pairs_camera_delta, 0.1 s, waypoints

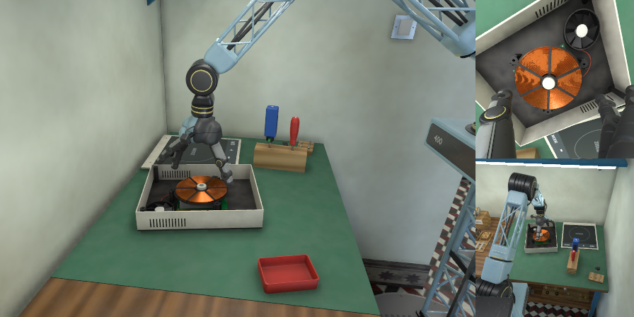R -110 36 977, -7 89 45, -91 -25 34, 152, tips 0 -93 176, 30 124 157, 0 91 178, -30 125 157. Base. Camera 557, 4 -90 -43

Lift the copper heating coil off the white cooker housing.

position x=+10 y=+14 z=-4 rotation rx=-0.5 ry=+0.2 rz=+0.2 thumb thumb_x=+0 thumb_y=+0 thumb_z=+0 index index_x=+0 index_y=-1 index_z=+1 middle middle_x=+0 middle_y=+0 middle_z=+0 ring ring_x=+0 ring_y=-1 ring_z=+0 | base forward=+0 left=+0 turn_left=+0.0
